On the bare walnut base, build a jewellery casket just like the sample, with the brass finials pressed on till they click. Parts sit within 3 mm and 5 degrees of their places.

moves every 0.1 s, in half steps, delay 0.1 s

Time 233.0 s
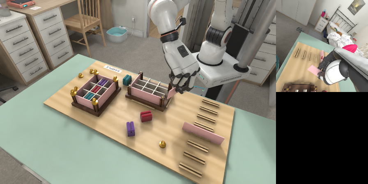C545 R541617380494600504568507427000t521556676i533576678m509577677r486560580l469560572e593533466

R485506547504468500500
R485508542504472500500
R487512539504476500500
R491518532504478500500
R493522524504484500500
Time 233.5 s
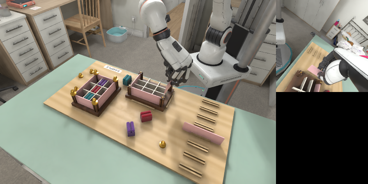C545 R537619391492600503585508448000t521556676i533576678m509577677r486560580l469560572e590535465

R494524515t501514495r500501499
R498518508
hold
R502500504
hold
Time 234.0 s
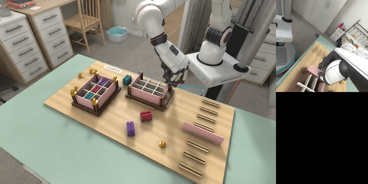C545 R536624393492600504587509452000t521556676i533576678m509577678r486561579l469560572e589536464

hold
Rl501499502
hold
Rl501499502
Rl501499503
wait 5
R499500502498498496500
